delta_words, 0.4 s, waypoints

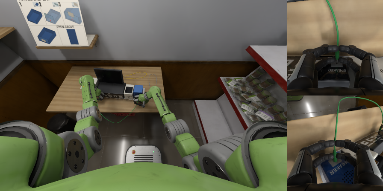R -60 775 415, -58 81 8, -80 -58 12, 0, tips 19 -7 131, 18 6 131, -18 9 130, -18 -11 130. L -408 777 458, 0 100 1, -99 0 11, 0, tips 19 14 129, 18 0 128, -18 -4 133, -18 16 132. Base. Camera 809, 0 84 53, 100 0 0

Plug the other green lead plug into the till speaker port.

R right 0 tipaway 0t499516487i500475478m500476482r500525482 L up 1 away 5 tipaway 0t500487492i500514487m500521481r500475483 B500500500
